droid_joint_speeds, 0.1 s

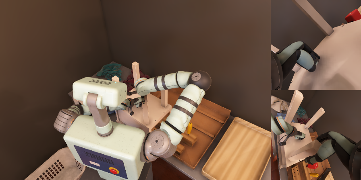R joints 116 49 -97 127 91 -75 117, 378 -24 475, 0 0 -100, 97 26 0, 64, tips 13 1 104, 18 77 106, 3 78 105. L joints 38 36 -58 97 17 -43 65, 511 48 243, 36 -22 -91, -78 46 -42, 0, tips 18 -37 68, 14 -43 105, 5 -37 62. Torso joints 419. Base. Camera -427 -367 1373, 65 32 -69, 36 -93 -9

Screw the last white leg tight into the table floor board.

[-0.54, 0.41, 0.37, -0.07, -0.11, 0.90, -2.25, 0.21, 0.000, 0.000, 0.000, 0.000, 0.000, 0.000, 0.000, 0.000, 0.000, 0.00, 0.00, 0.00, 0.00, 0.00, 0.00, 0.00, 1.00, 0.000, 0.000, 0.000, 0.000, 0.000, 0.000, 0.000, 0.000, 0.000, 0.000, 0.000, 0.000, 0.00]
